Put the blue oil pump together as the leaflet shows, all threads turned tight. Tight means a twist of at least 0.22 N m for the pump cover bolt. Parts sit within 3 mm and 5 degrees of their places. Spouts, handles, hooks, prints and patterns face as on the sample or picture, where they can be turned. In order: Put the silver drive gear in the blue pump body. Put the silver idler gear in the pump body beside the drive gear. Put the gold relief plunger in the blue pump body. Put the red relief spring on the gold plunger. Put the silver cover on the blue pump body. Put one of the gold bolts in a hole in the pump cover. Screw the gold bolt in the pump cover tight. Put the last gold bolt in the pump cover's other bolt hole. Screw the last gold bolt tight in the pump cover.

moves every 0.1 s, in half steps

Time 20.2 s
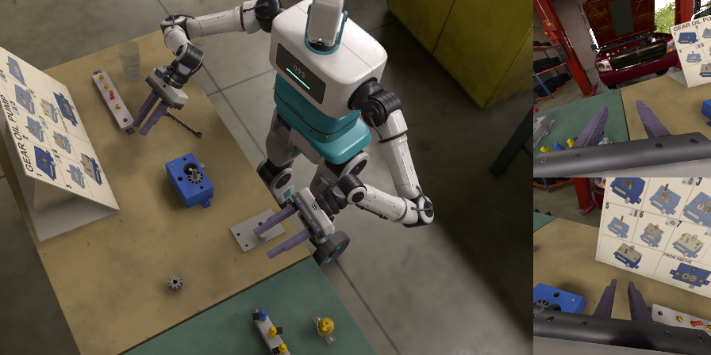C559 R430866508445569454436500576026e449857604 L520849410417530453455513588065e630877453

R443518593502528501500 L408546487515490486500
R449520596502528501500 L410548488517488486500
R454522595500528500500 L410548488519488484500
R459528597500528500500 L410550488519488484500
R463534598501528498500 L410550488519488484500
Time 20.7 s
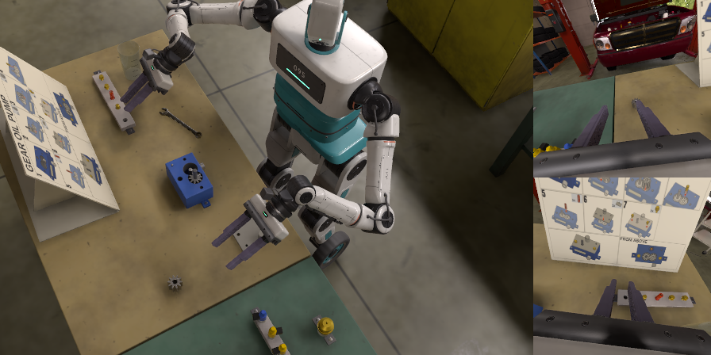C559 R414872537434569471460500592026e452857624 L492863407428550451447506584065e599876447

R468542586501524498500 L411552489519488484500
R469548566500518500500 L411554489519488487500
R475546542502512501500 L420554489515490489500e421470509
R481536516 L437550488509492492500e445472505
R489524501 L456544486505496497500e469484505
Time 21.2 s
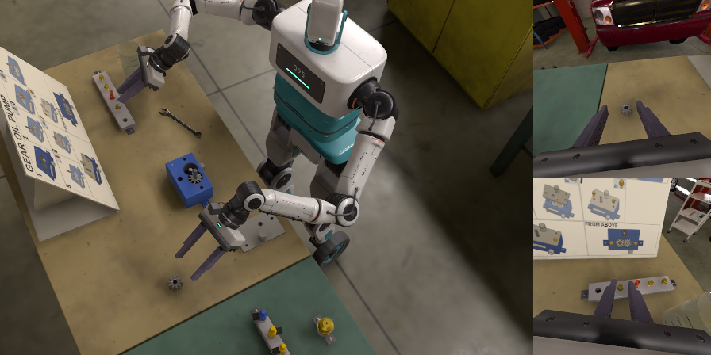C559 R407884553430569482474499597026e457857637 L470877404440565453439501579065e575869449

L475536489e490492499
L490524494e504494495
hold
hold
hold
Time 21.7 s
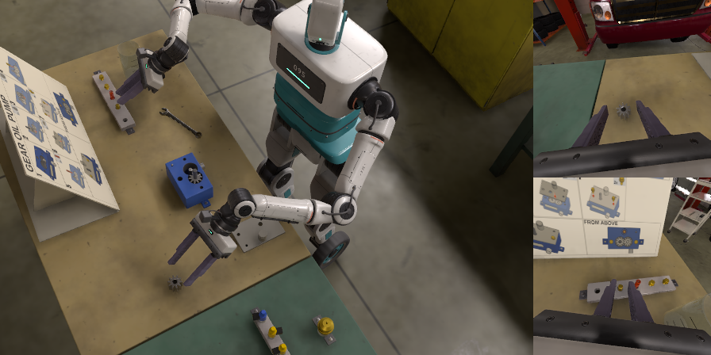C559 R407885552430569482474499597026e457857637 L466883403440566454439500579065e574868449

hold
L494516495
L487530491
L482536490
L485534490502502501500
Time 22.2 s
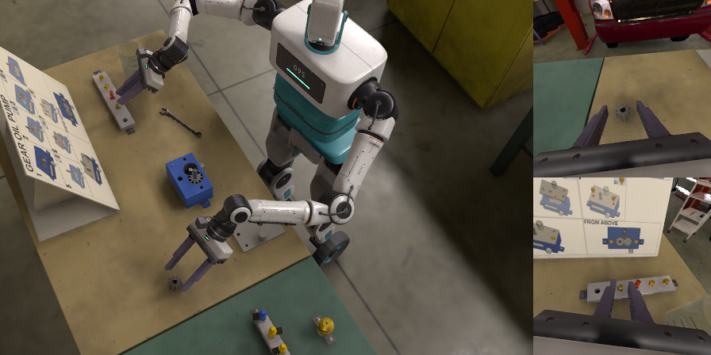C559 R407885552430569482474499597026e457857637 L464888401440566454439500579065e573869450

L491528492
L494520495
L496510499
hold
L500500500
L500500500500500500460
L500500500500500500460
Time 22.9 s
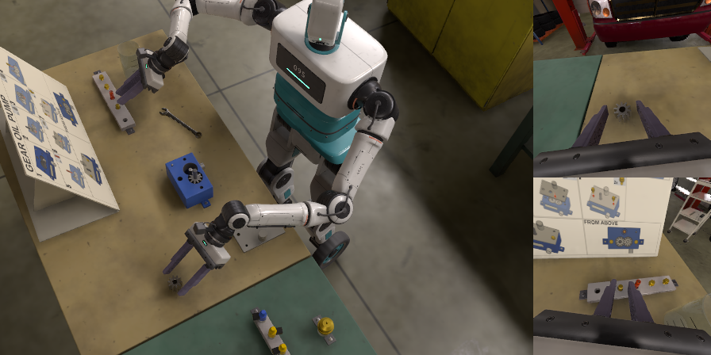C559 R407885552430569482474499597026e457857637 L462893400440566455439500580065e572870451

L500500500500500500460
hold
L500500500500500500460
L500500500500500500490
L500500500500500500490
L500500500500500500490
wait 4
L499486502500504500500
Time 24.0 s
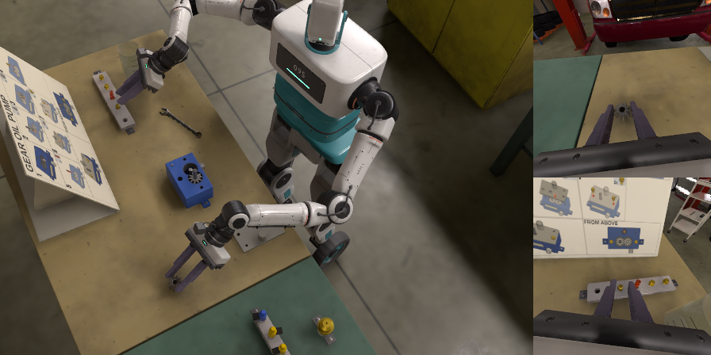C559 R407885552430569482474499597026e457857637 L462893400440566455439499580038e572870451

L493468505500508500500
L481450513500516500500
R500500500 L468442528500526500500
L454442544500532500500
L443448557499534502500
